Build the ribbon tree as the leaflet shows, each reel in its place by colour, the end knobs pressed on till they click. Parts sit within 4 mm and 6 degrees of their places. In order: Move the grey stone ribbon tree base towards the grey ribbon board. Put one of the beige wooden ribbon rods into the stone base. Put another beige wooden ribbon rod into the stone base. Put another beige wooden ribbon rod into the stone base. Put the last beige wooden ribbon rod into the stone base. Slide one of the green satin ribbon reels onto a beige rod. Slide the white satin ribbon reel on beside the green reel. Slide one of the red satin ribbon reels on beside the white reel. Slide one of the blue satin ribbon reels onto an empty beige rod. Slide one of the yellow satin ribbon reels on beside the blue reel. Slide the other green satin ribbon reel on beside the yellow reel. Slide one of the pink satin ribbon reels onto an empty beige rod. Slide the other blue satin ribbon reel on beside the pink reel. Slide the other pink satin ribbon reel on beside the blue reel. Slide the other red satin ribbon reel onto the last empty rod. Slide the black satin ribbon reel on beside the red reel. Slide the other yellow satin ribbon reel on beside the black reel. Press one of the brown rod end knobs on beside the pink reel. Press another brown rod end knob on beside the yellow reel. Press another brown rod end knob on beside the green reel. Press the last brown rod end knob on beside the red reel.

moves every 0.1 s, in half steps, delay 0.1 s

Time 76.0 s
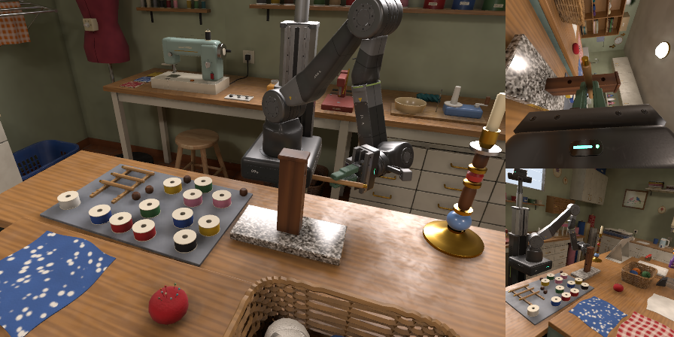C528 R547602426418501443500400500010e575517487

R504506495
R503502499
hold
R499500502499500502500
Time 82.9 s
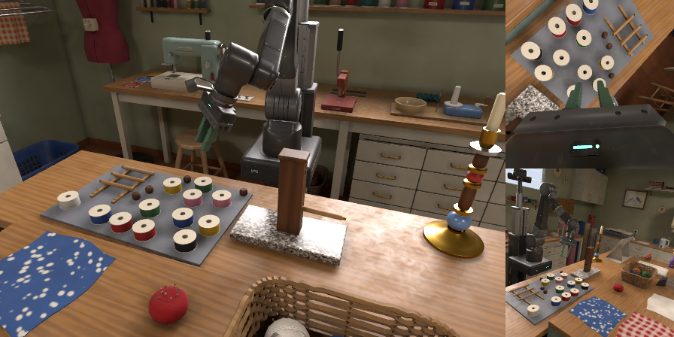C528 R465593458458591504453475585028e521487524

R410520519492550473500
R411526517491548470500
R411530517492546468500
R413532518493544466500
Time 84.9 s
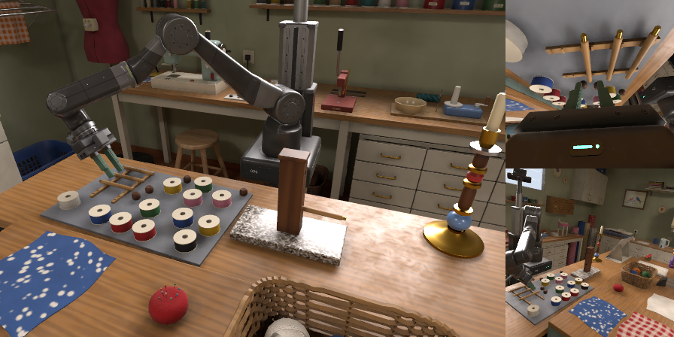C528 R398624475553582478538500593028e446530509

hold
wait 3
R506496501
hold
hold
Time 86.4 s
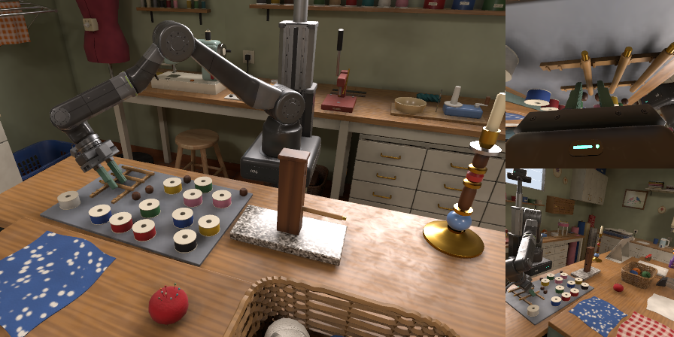C528 R399634475553582478538500593028e444534507

hold
hold
R502500501500500500472
hold
hold
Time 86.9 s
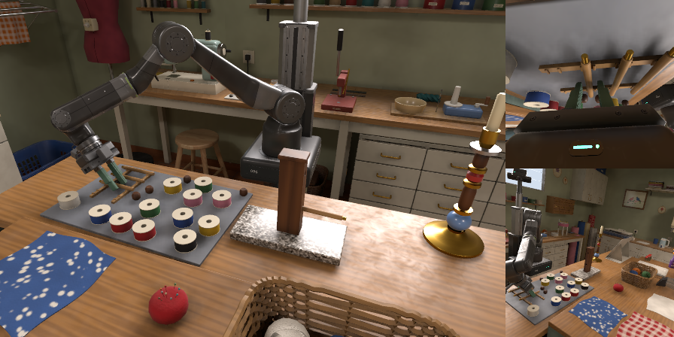C528 R399634475553582478538500593028e444535507

hold
hold
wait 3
R502484501
R504472502
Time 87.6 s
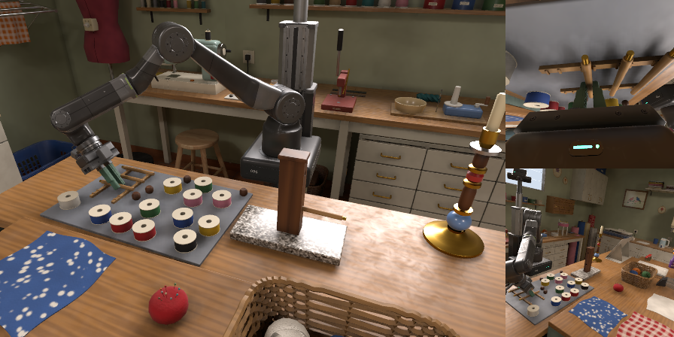C528 R399635475553582478538500593010e444535507

R513466499
R527470494
R546470485
R564472480
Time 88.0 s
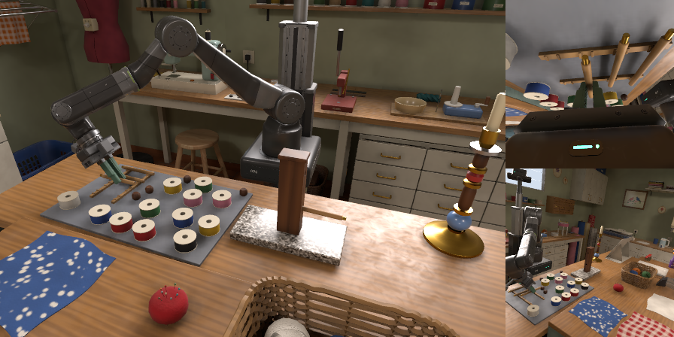C528 R402629474553582478538500593010e447530508

R582470473
R593472467
R598474462497500501500
R597476460495500502500
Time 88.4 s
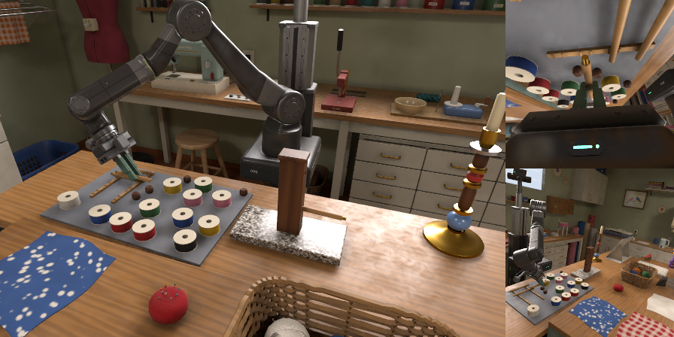C528 R418623468553582478538500593010e458519506

R596478457492498503500
R595482453492498503500
R594484450492498503500
R592488447492498503500
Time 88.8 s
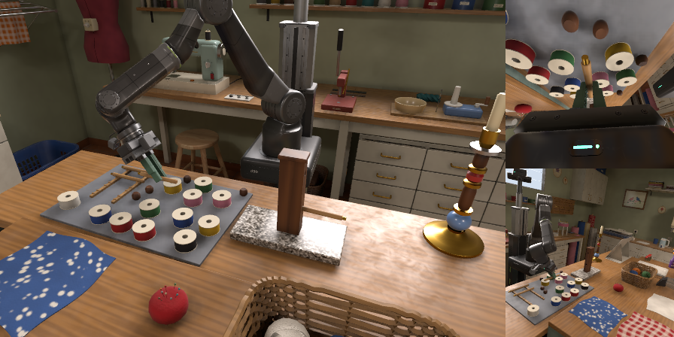C528 R438619458552582475537505593010e472509504

R591490444492498503500
R590492441492500503500
R589494439492500503500
R588496436493498501500
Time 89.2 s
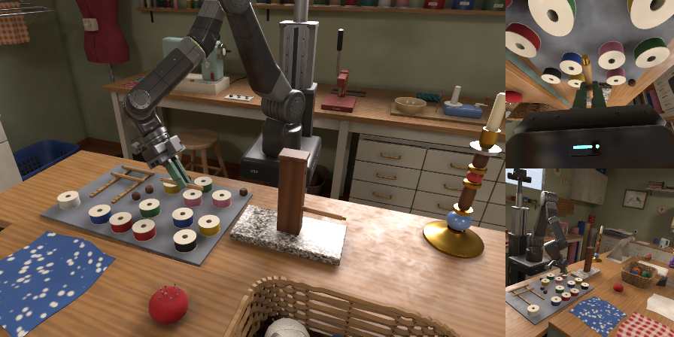C528 R457617446550582471536511593010e484504502

R586494435493498501500
R587494438493500501500
R584492443495500502500
R578490447
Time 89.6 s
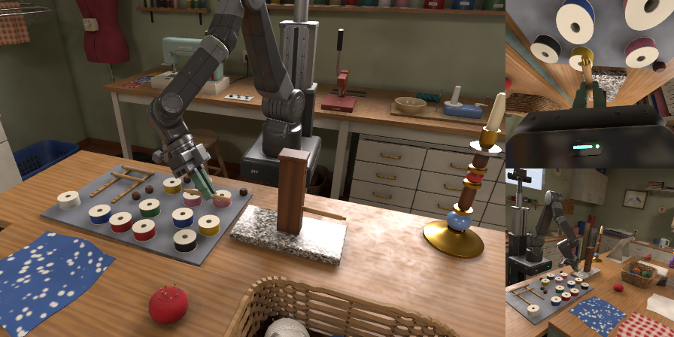C528 R476617432549581468535516592010e493502498

R564490459
R551492470
R534494482
R522496490
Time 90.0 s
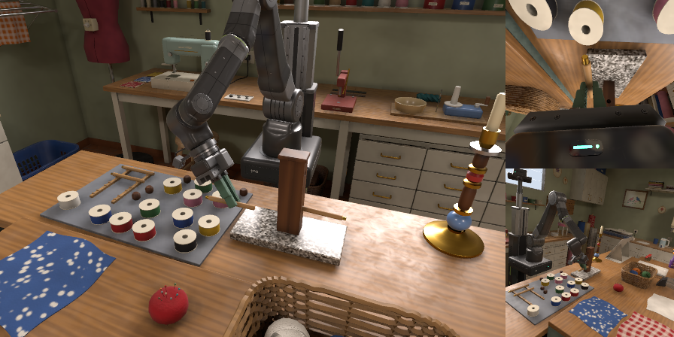C528 R490615422549581467534517592010e501501495

R512498497
hold
hold
hold
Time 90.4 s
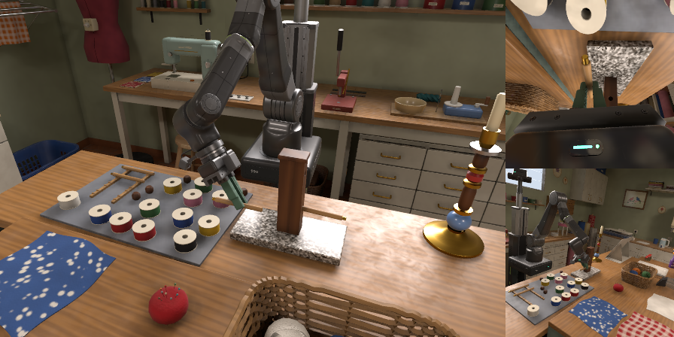C528 R493615421549581467534517592010e503501495

hold
R502498501
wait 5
R498500504
hold
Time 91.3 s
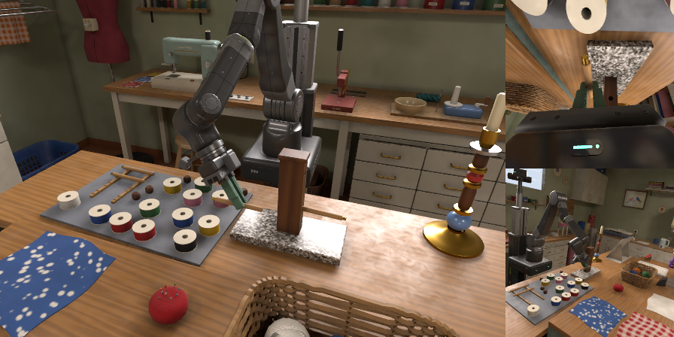C528 R493615421549581467534517592010e503501495

hold
hold
R506500511
R512502523
R517504536
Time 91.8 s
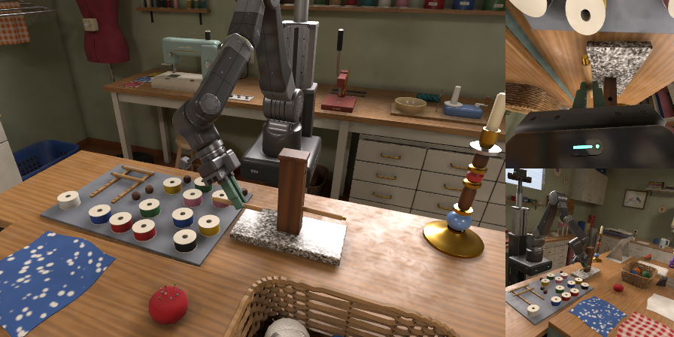C528 R493615422549581467534517592010e503500495

R523506543498500499500
R527506538
R529504528
R528502515
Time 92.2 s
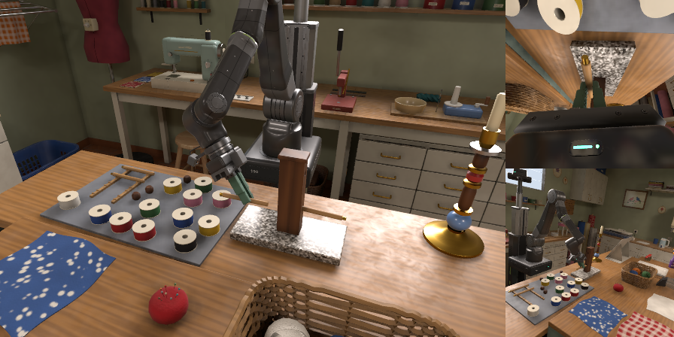C528 R498616429549580466535518592010e505498499

R527502503
R521500496
R517498497
R512498497
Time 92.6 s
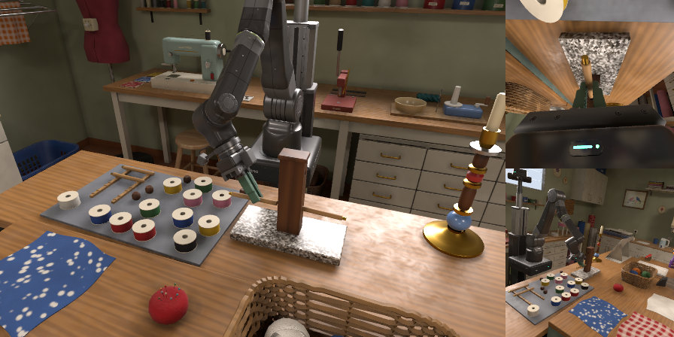C528 R503617430549580466535518592010e507497500

R512498499
R509498500
hold
hold
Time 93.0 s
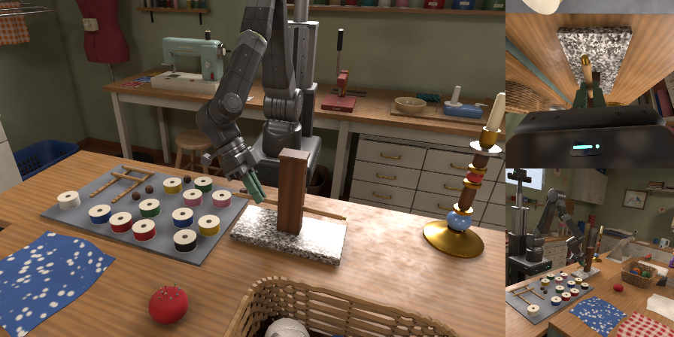C528 R505617430549580466535518592010e508497500

hold
R510500498
R520500494
R523500493
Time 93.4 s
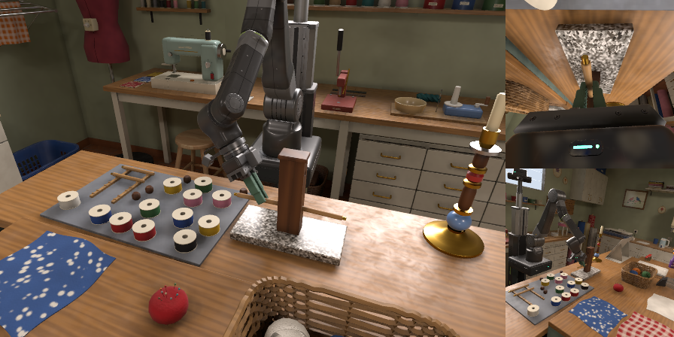C528 R506617429549580466535518592010e509497500

R519500496
R512500499
R506500501500500500514
hold
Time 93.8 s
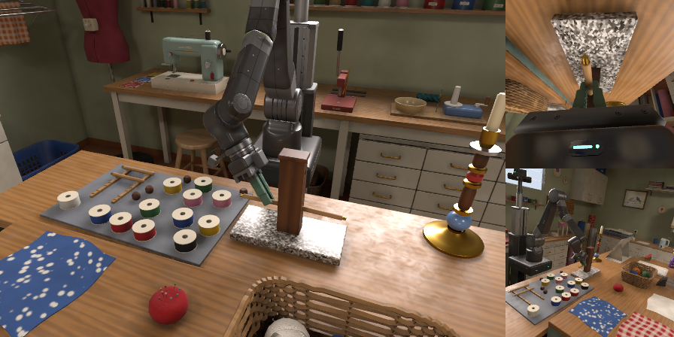C528 R510617428549580466535518592010e510497500

hold
hold
R500498500
hold
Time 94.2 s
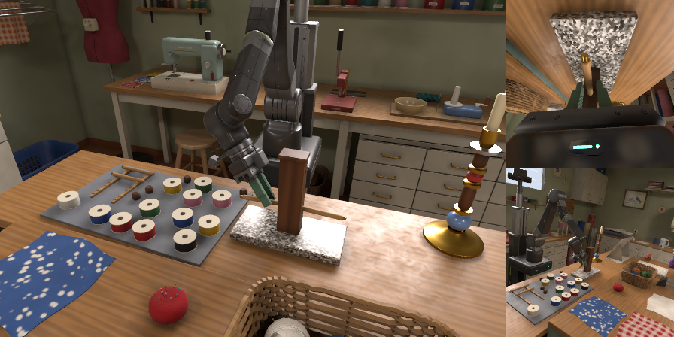C528 R510617428549580466535518592024e510497499

hold
hold
R492488508
R481478513
R467470520
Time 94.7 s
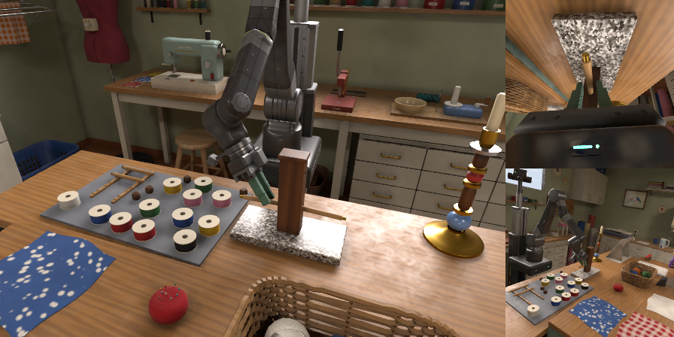C528 R509616428549580466535517592024e510496500

R457470527
R441474535
R426482544503500499504
R414486551505500498500
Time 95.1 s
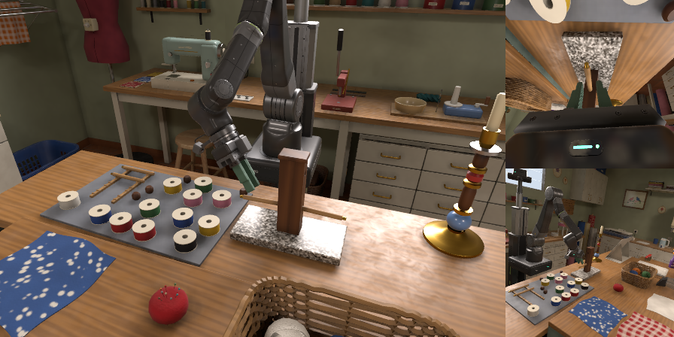C528 R498610435549580466535518592024e508494506

R406490554505500498500
R403494555507500499500
R405498556507502499500
R406502554507502499500
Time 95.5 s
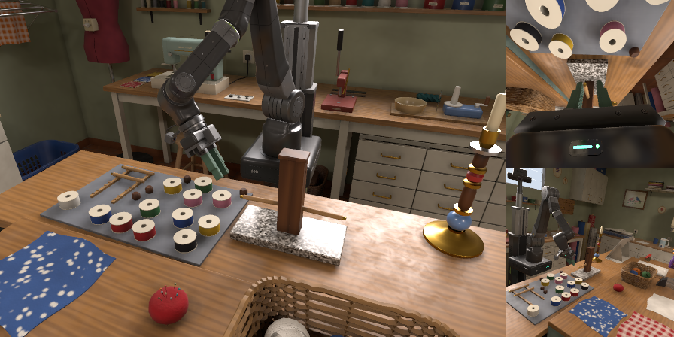C528 R480608445550581469535513593024e499495509

R405508556507500499500
R404512554507500499500
R404516554505502498500
R406520554507502499500
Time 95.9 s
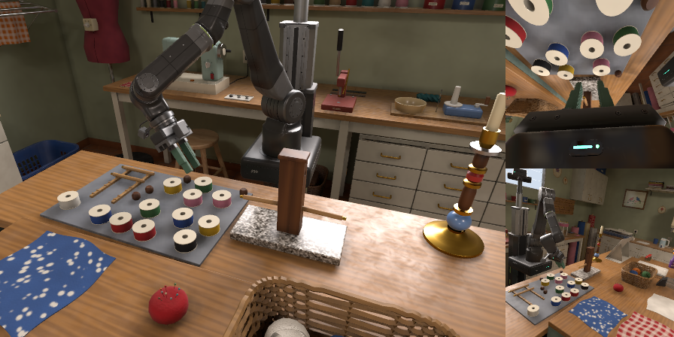C528 R457610458551581473536508593028e488499510

R408524553507500499500
R407526551507500499500
R407528551507502499500
R407528551505502498500
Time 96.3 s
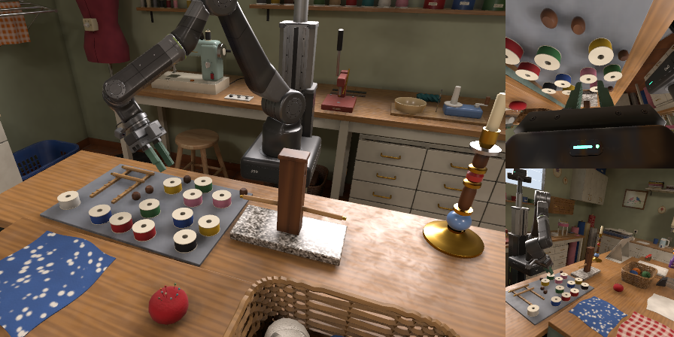C528 R436615470553582476537503593028e473506510

R409526552
R410522550502500501500
R414520545
R428516538
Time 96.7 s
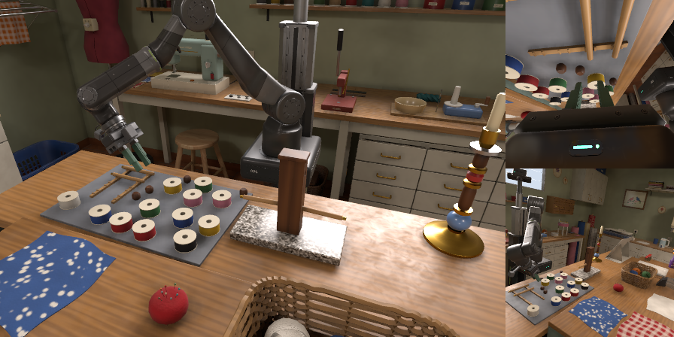C528 R416621480553582478538501593028e459516512

R445510530
R464506521
R479504513
R490500507
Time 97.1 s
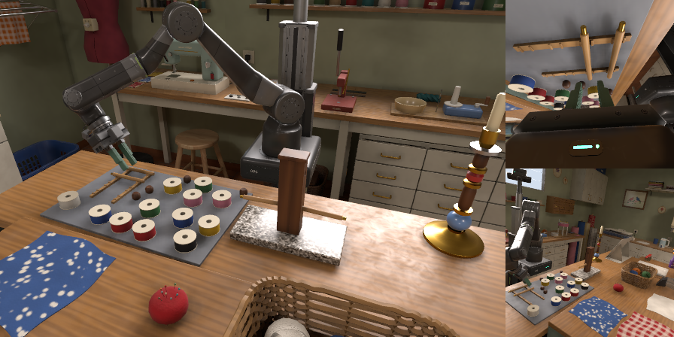C528 R405623486553582478538500593028e450523514

R497500503
R499500502
hold
hold
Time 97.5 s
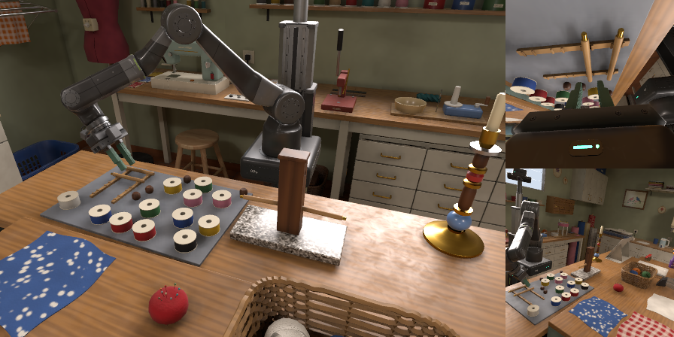C528 R403624486553582478538500593028e449524515

hold
hold
hold
R504498500
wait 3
R501510503
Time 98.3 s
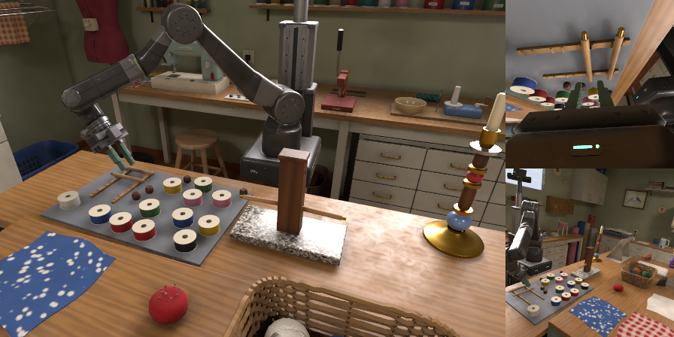C528 R404624486553582478538500593028e449524515

R499526502
R500540500
R502544501
R502538501
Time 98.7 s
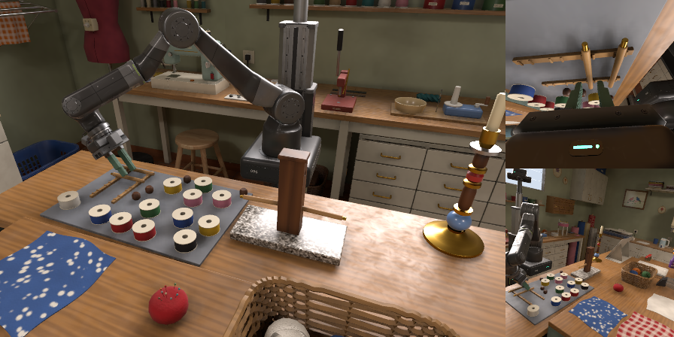C528 R403629486553582478538500593028e447526514

R502522501
R502510501
hold
hold
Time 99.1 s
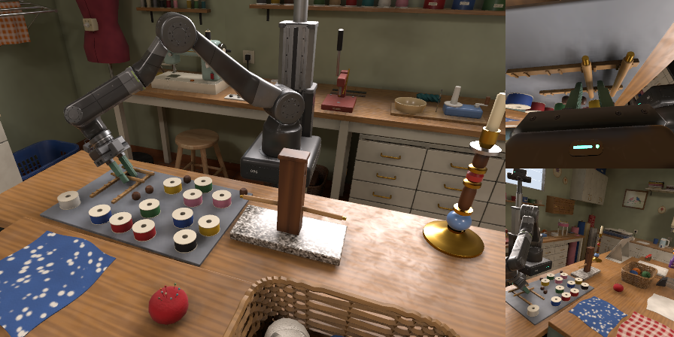C528 R403635486553582478538500593028e445529513

R502496501500500500472
R502498501
hold
hold
hold
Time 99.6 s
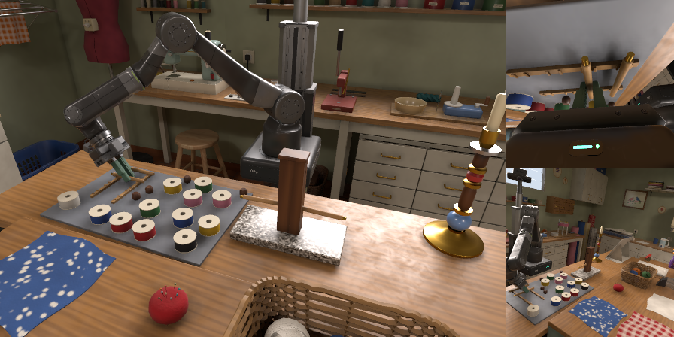C528 R403635486553582478538500593010e445530513

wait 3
R504484502
R504470500
R513466495
R525472487
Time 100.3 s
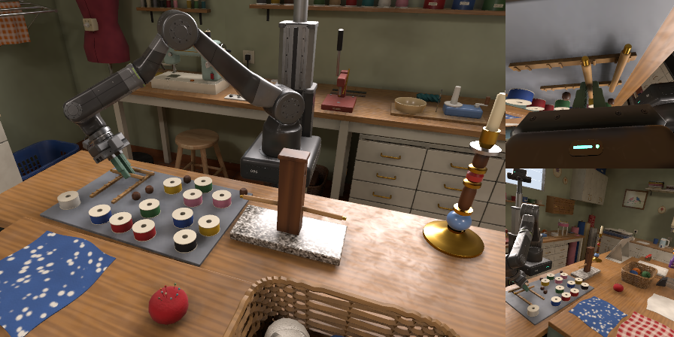C528 R404631486553582478538500593010e446528513

R544472474
R562470460
R577466451
R585462446
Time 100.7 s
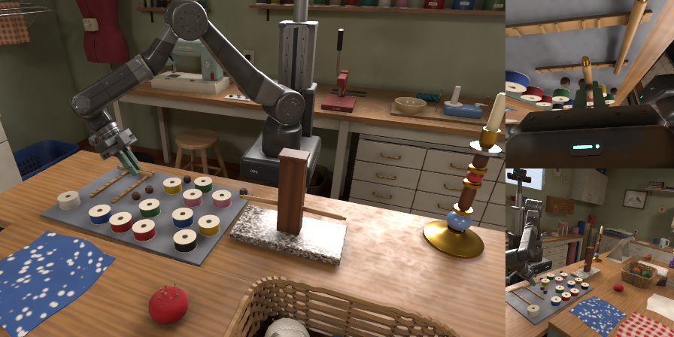C528 R414625479553582478538500593010e453521512

R589460443
R588460441
R588460441
R587460442500498500500
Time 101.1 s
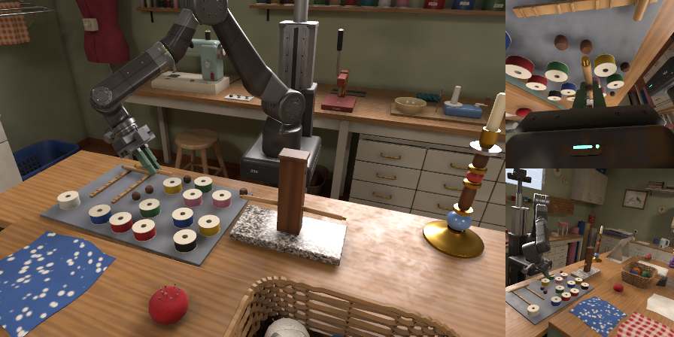C528 R433617466553582478538500593010e467511508

R588460441
R586462440
R584462439
R585462437500498500500
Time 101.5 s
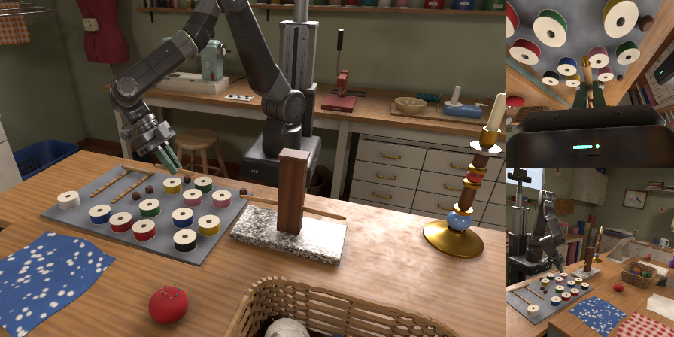C528 R451609453553582479537500593010e481504505

R585462437
R587464438498498499500
R587466438
R585466437
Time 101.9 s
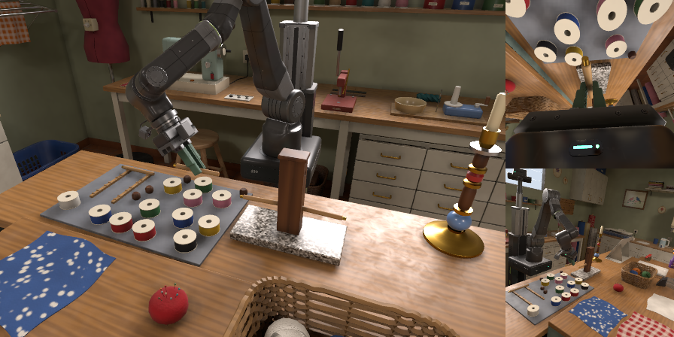C528 R467603441553582480536500593010e492499503

R582468438500498500500
R578470443
R567476453
R553482464
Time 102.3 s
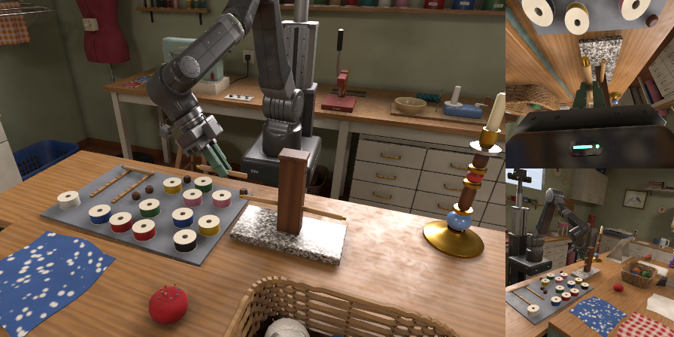C528 R486596426553582480535500594010e502498501

R537488477
R524492486
R511494494
R504496500
